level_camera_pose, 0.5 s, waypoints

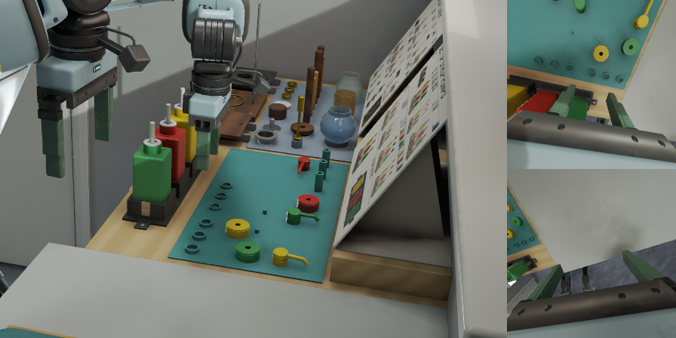R -187 409 894, 0 100 -1, -30 -1 -95, 110. L -43 577 1263, -1 100 0, -20 0 -98, 57. Base. Camera 717, 3 43 90, 100 -6 0
R453602474500600499470499405110 L489644566499600500480500402057 B500500500

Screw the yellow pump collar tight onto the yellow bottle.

L504666560500600500480500402057
